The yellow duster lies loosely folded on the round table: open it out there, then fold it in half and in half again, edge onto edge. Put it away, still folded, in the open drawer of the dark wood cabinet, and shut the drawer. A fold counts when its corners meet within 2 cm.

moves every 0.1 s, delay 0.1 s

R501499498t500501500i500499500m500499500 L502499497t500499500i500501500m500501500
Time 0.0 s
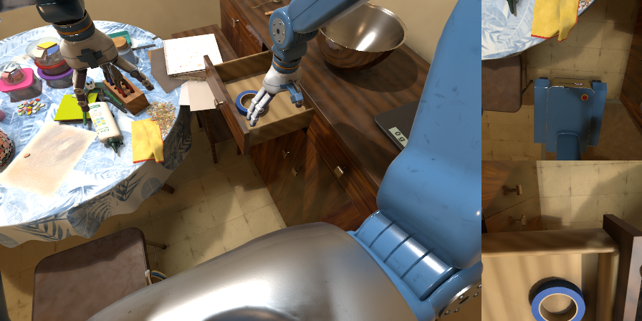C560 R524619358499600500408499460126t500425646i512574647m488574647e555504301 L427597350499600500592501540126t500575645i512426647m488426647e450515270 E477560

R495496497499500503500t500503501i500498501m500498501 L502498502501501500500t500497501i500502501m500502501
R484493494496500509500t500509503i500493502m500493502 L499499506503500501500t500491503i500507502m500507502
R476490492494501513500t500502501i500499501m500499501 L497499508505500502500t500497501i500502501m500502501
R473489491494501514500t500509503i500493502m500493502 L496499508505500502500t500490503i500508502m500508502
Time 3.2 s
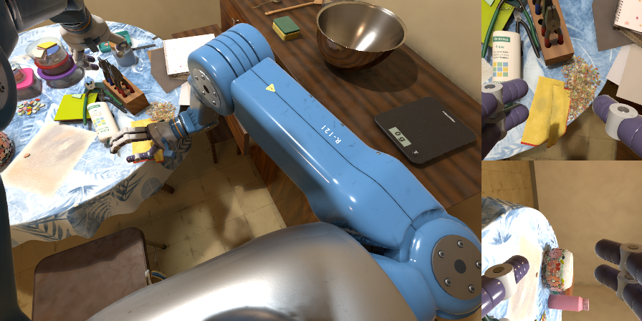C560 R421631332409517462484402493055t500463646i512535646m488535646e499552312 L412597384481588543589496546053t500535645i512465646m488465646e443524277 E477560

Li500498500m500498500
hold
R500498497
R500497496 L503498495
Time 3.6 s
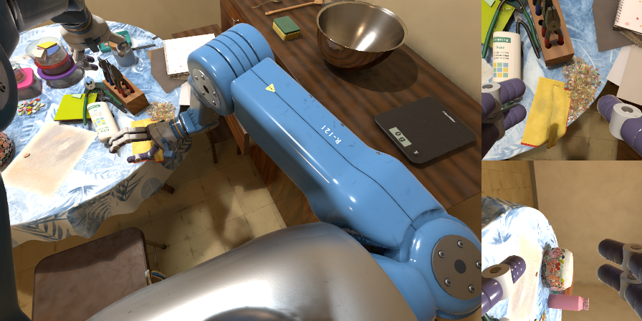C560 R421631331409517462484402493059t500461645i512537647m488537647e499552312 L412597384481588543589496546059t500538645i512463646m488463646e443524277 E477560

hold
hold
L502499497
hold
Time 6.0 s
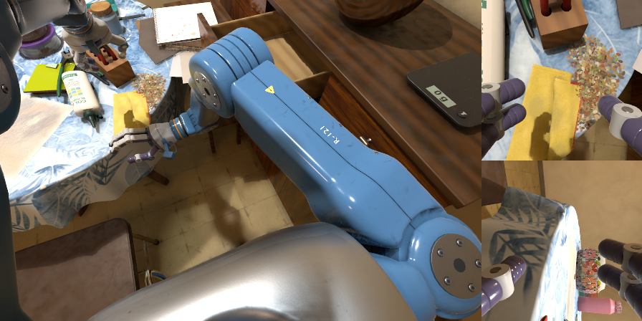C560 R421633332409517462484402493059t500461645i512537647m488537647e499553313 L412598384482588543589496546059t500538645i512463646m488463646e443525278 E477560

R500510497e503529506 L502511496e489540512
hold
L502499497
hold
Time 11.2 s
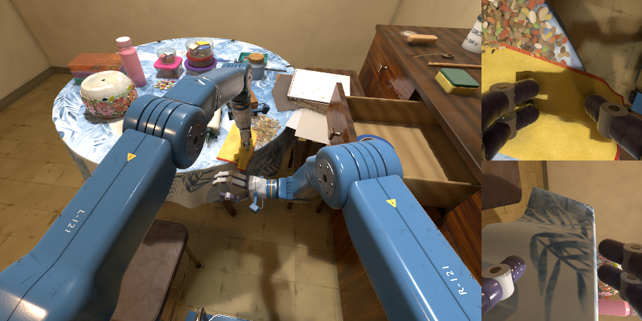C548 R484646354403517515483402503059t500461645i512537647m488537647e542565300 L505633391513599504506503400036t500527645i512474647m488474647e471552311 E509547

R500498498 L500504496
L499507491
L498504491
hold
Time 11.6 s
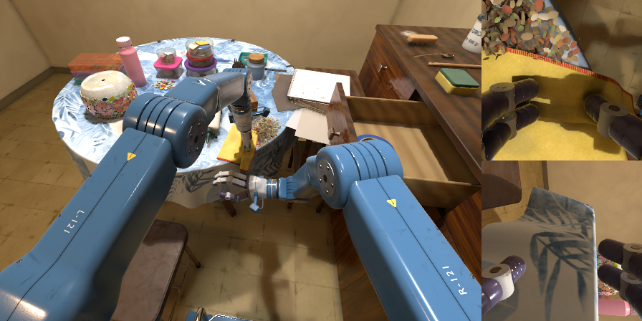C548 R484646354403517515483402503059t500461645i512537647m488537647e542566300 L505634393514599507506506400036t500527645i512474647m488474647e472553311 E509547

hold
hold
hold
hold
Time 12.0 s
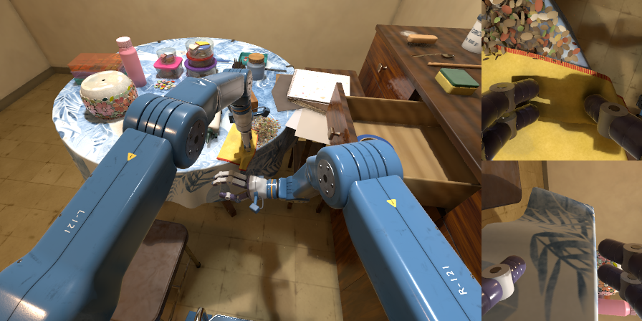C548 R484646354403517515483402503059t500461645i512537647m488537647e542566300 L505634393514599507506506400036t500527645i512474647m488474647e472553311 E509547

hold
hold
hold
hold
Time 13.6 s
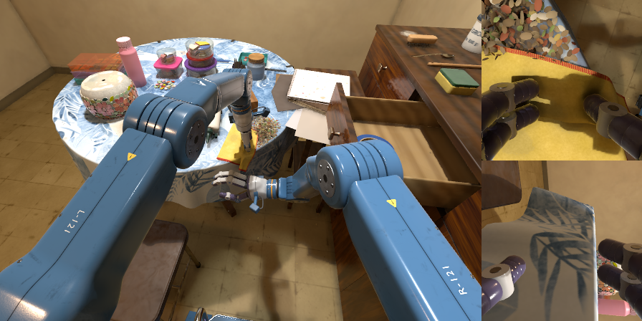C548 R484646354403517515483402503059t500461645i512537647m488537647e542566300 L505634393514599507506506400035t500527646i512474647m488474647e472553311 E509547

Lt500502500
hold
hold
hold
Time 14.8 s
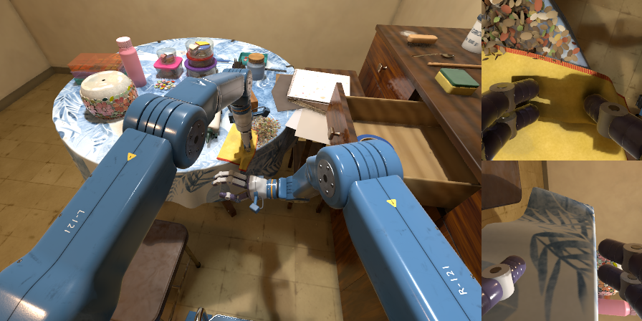C548 R484646354403517515483402503059t500461645i512537647m488537647e542566300 L505634393514599507506506400036t500527645i512474647m488474647e472553311 E509547

hold
Lt500503501
hold
hold
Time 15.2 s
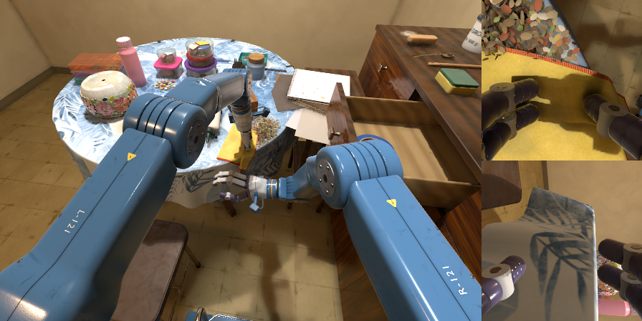C548 R484646354403517515483402503059t500461645i512537647m488537647e542566300 L505634393514599507506506400036t500527646i512474647m488474647e472553311 E509547

hold
hold
hold
hold
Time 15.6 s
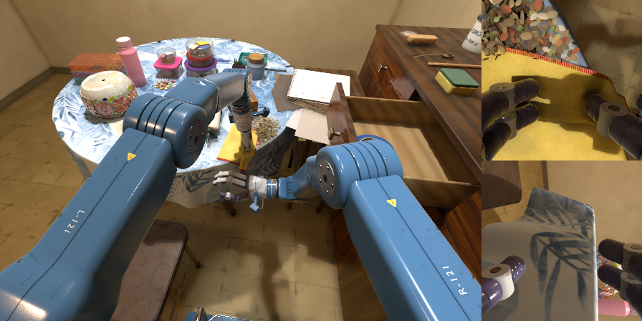C548 R484646354403517515483402503059t500461645i512537647m488537647e542566300 L505634393514599507506506400036t500527646i512474647m488474647e472553311 E509547

hold
hold
hold
hold
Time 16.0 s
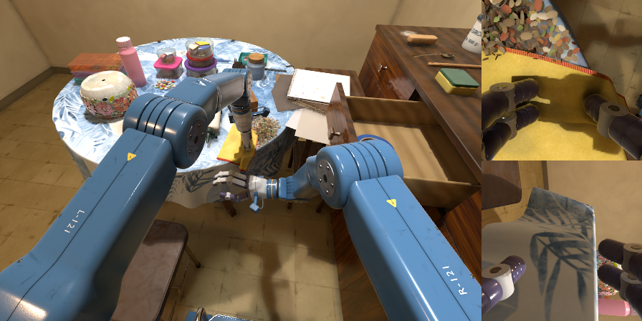C548 R484646354403517515483402503059t500461645i512537647m488537647e542566300 L505634393514599507506506400036t500527646i512474647m488474647e472553311 E509547

hold
hold
L498503491
L496504490500501500500
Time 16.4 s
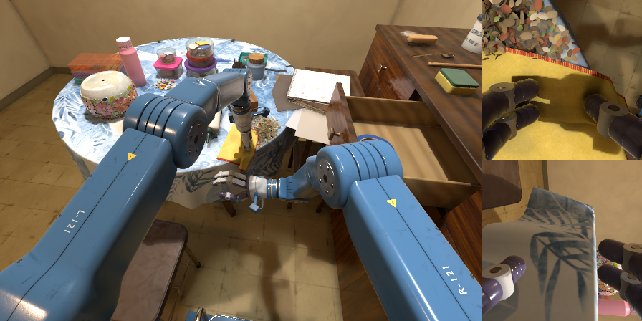C548 R484646354403517515483402503059t500461645i512537647m488537647e542566300 L505634393514599507507506400036t500527646i512474647m488474647e472553311 E509547

L488504486499507504500
L480503483499514507500
L477502482500517509500
L476503482500518509500
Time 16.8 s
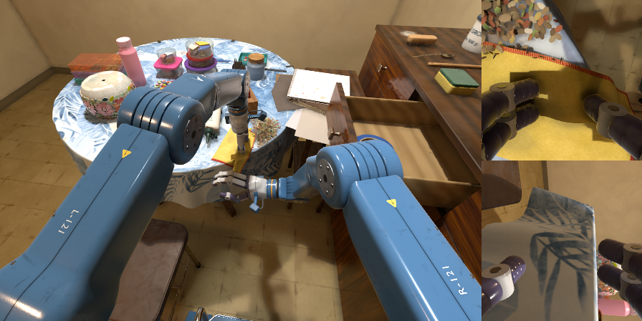C548 R484646354403517515483402503059t500461645i512537647m488537647e542566300 L499634389507600504490505401036t500527645i512474647m488474647e471548309 E509547

L478503482500518507500t500504500
L479503482500519503500
L479503482500520501500t500504501
L479503483501520501500t500504501
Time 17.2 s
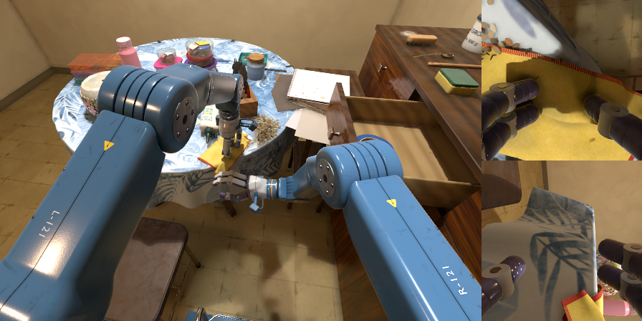C548 R484646354403517515483401502059t500461645i512537647m488537647e542566300 L490634383502600504464504407036t500527645i512474646m488474647e469539307 E509547

L479503485501520501500
L479503486500520501500
L477503488500520501500t500505502
L475504489500519501500
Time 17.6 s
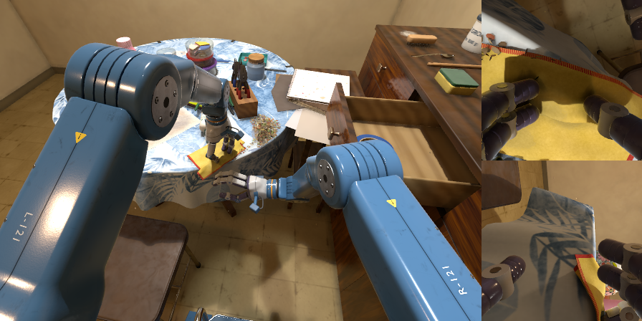C548 R484646354403517515483401502059t500461645i512537647m488537647e542566300 L482634378502600504440504420035t500527645i512474646m488474647e465532304 E509547

L474504490500518501500
L473504491500518500500
L471504493500516500500
L469504495500513501500
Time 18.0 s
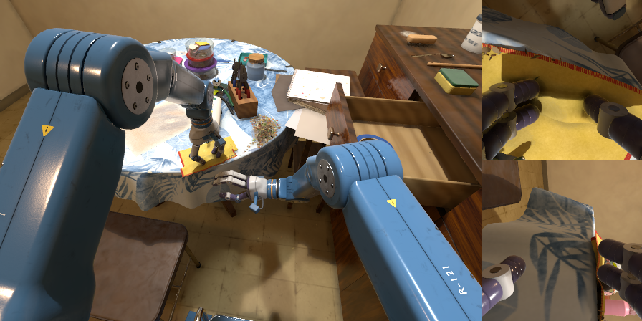C548 R484646354403517515483401502059t500461645i512537647m488537647e542566300 L471634376503600504422504437035t500526645i512474646m488474647e457529304 E509547

L469504496500510501500t500506502
L469504498500507500500
L470505500
L470505502500499500500
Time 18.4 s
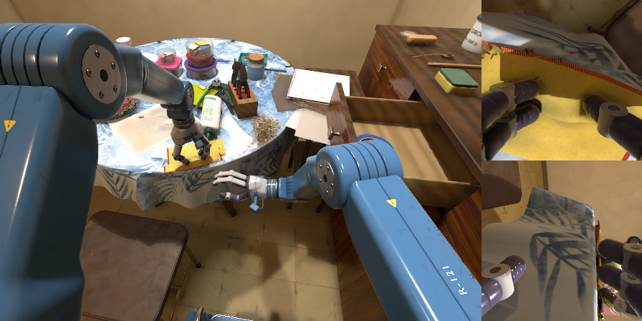C548 R484646354403517515483401502059t500461645i512537647m488537647e542566301 L459634376503600503416504446035t500527645i512474646m488474647e448527305 E509547

L472505505500493500500t500506502
L474505507500488500500
L478505507500484500500
L481505507500482500500t500506502
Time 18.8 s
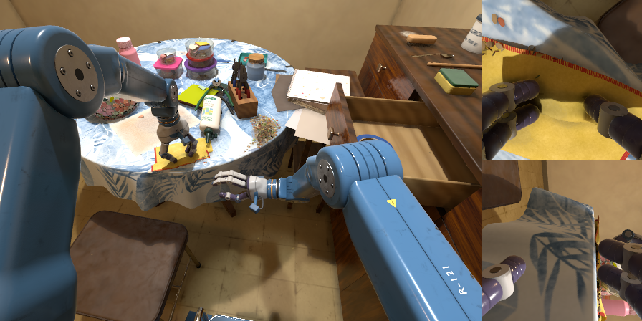C548 R484646354403517515483402502059t500461645i512537647m488537647e542566301 L449634379502600503425504434036t500527646i512474646m488474647e441530306 E509547

L486505506500481499500
L490505505500481499500
L493505504501481500500
L495505503501481500500t500505501i500499501
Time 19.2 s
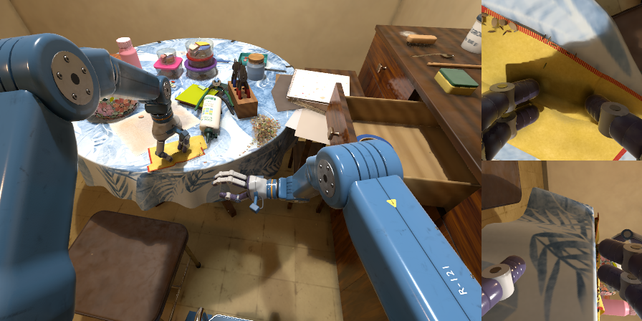C548 R484646354403517515483402502059t500461645i512537647m488537647e542566301 L445634382501600503446503416038t500529646i512474646m488474647e439532307 E509547

L496505502501481499500
L497505503500480499500t500502500
L497505502500480499500
L498505502501481499500t500499500i500502500m500501500
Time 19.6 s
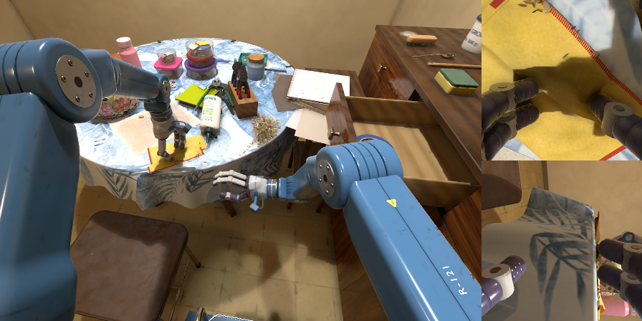C548 R484646354403517515483402502059t500461645i512537647m488537647e543566301 L444634384501600503471503404041t500532646i512474647m488474647e439533308 E509547

L498505502501480499500t500494499i500505499m500503500
L499505501501480499500t500489498i500507498m500506499
L499504500501480500500t500496500i500498500m500499500
L499504499501480500500t500498500
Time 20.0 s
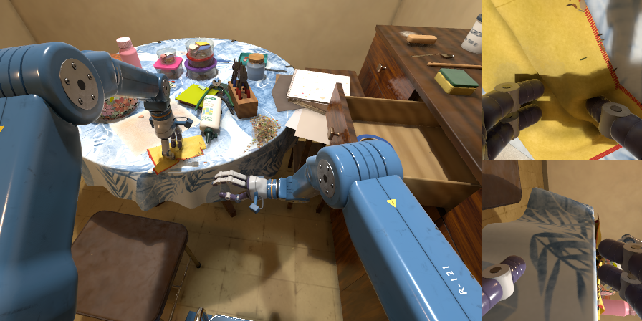C548 R484646354403517515483402502059t500461645i512537647m488537647e542566300 L444634385501600503498503400030t500525645i512479646m488477646e439534309 E509547

L499503499501480500500
L499503498501480499500t500502501i500498500
L499503498500481499500
L499503498500480500500
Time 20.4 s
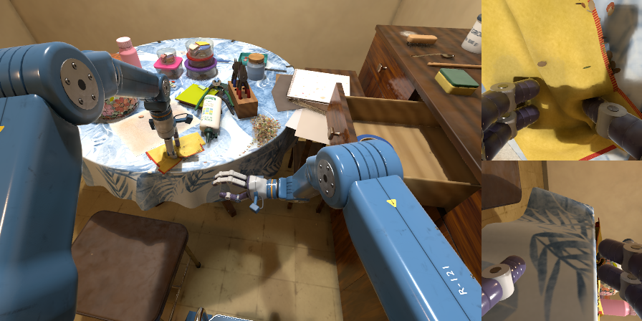C548 R484646354403517515483402502059t500461645i512537647m488537647e542566300 L444634385501600504526503403034t500525645i512474647m488474646e439534309 E509547

R499499498 L500503497500480500500t500503502
L500503497501481500500
L499503497501481500500t500504502
L499504497500480500500
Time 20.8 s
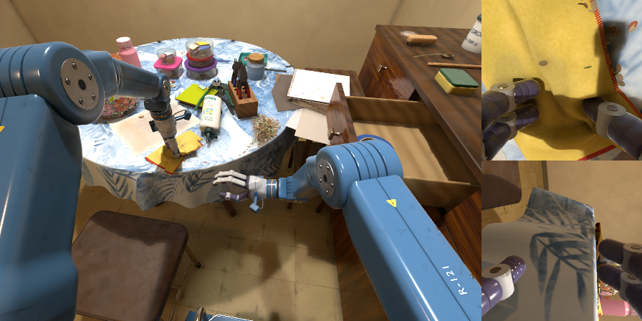C548 R484646354403517515483402502059t500461645i512537647m488537647e542566300 L444634385500600504551503414034t500525645i512474647m488474646e439534309 E509547

L499504498500480500500t500504501
L500504498500480500500t500504501
L500504498500480500500t500504501
L499504497500480500500t500504501
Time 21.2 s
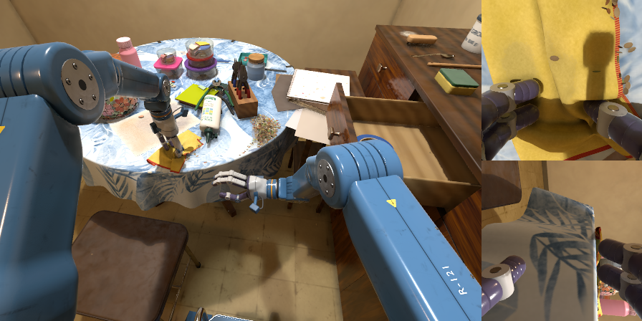C548 R484646354403517515483402502059t500461645i512537647m488537647e542566300 L444634385500600503573502432035t500527645i512474647m488474646e439534309 E509547

L499504497500480500500
L499504498500481500500t500504501
L499504498500480501500
L499504498500480501500
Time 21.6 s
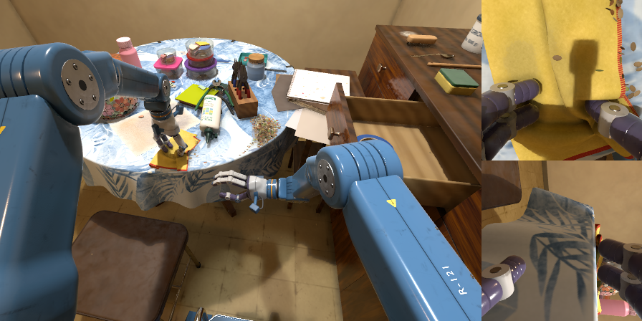C548 R484646354403517515483402502059t500461645i512537647m488537647e542566300 L443634385500600502589501455037t500528646i512474647m488474646e439535309 E509547

L499504498500480500500
L499504498500481500500t500502501
L499504498500481501500
L499503497500480501500
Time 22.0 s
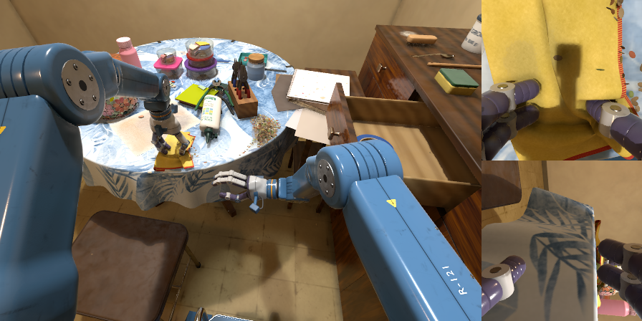C548 R484646354403517515483402502059t500461645i512537647m488537647e542566301 L443634385500600502598501480037t500528646i512474646m488474646e439535309 E509547

L499504497500480501500t500501501
L498504496500481501500
L498504492500480500500
L497504489500481500500
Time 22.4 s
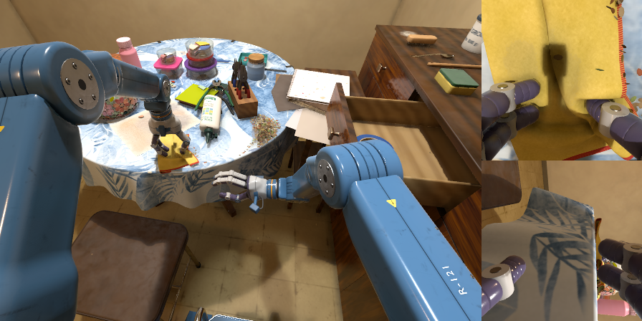C548 R484646354403517515483402502059t500461645i512537647m488537647e542566300 L443634383500600502600500508037t500529646i512474646m488474646e439533308 E509547

L497504484499482501500t500500501
L497504480499483501500t500499500
L497505476499486501500
L497505473499489501500t500499500
